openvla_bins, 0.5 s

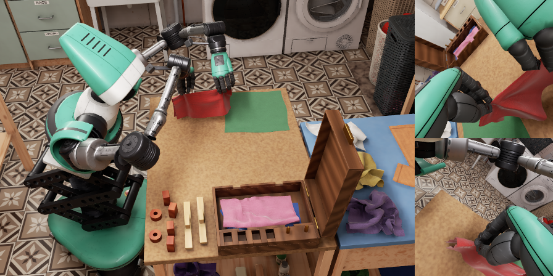R -99 -177 1645, 6 72 69, -4 -69 72, 0, tips 14 39 124, 21 45 124, 5 48 126, -13 47 122, -28 49 109. L 53 -184 1646, 19 69 69, -4 -70 71, 0, tips 15 -41 125, 21 -54 126, 4 -51 127, -13 -47 122, -28 -49 109. Base. Camera 1171, -4 -72 -70

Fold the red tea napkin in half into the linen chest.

172 137 115 128 128 126 0 128 128 128 128 128 128 128 128 128 128 128 128 128 128 128 173 136 117 128 134 120 0 128 128 128 128 128 128 128 128 128 128 128 128 128 128 128 128 128 128
